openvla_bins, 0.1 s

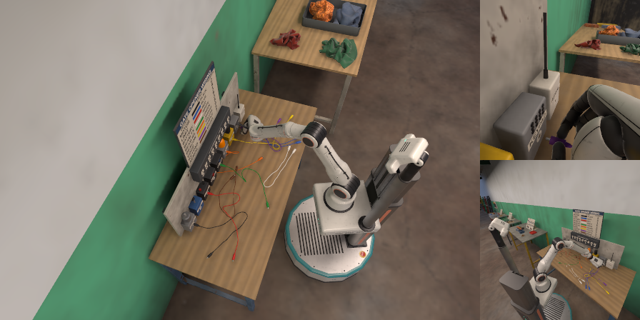R 20 -205 2169, -43 28 86, 37 -82 45, 0, tips 24 51 155, 26 79 157, 9 64 89, -14 61 79, -31 60 72. Base. Camera 1819, -5 -50 -87

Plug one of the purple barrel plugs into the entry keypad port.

126 128 129 128 128 128 1 128 127 128 128 128 128 128 128 128 128 128 128 128 128 128 128 128 128
